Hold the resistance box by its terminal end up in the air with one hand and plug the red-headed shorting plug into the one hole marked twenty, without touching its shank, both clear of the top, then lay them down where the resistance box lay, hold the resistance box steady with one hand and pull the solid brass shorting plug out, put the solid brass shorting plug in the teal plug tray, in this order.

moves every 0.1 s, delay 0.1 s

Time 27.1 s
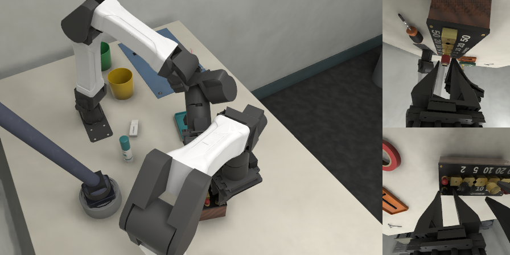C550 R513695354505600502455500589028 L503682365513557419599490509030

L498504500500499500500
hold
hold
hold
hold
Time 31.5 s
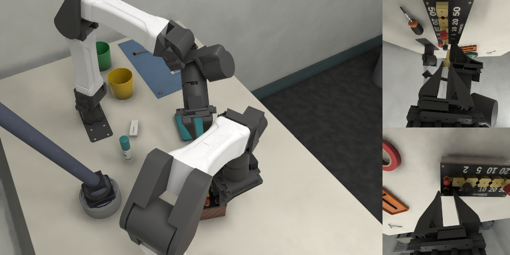C550 R514696354505600501455501589028 L504668372516559421597476502014

R500481501 L502500528518502493500
R501479499 L502504530519502494500
R503478497 L502505530519502494500
R504478495 L501506530519503494500
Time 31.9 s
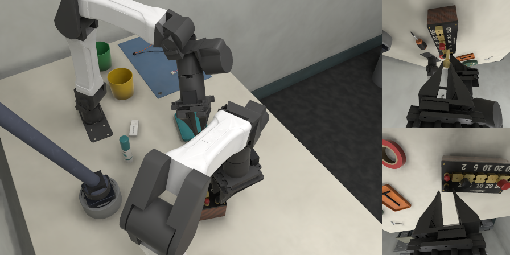C550 R514691353505600500455502589028 L503669381518574435595470493014

R506479493 L500508529520503494500
R506481491502500499500 L499510529520503494500
R506483490502499498500 L498513529520503494500
R507484489 L494516526520504495500
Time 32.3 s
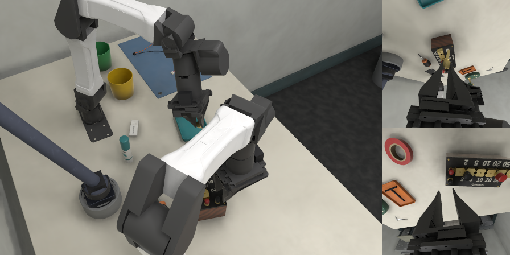C550 R515685351505600500455502589028 L503673392521587455593468482014

R508484488502500498500 L492518524520505496500
R509485486 L492518523519505496500
R510486485503500498500 L493519523519505495500
R510488486 L495520521519505494500
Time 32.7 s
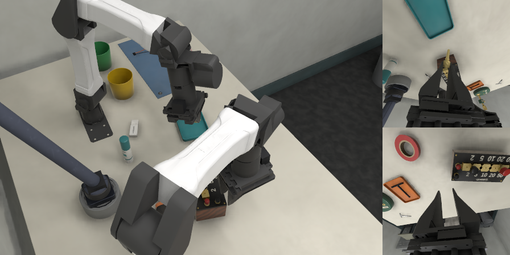C550 R517680346506600501455502589028 L501680402522595478591472469014

R510489487 L496520519518505495500
R510490488502499499500 L497518518517505495500
R510490488 L497517517517505495500
R509490489502500498500 L497516516516505495500
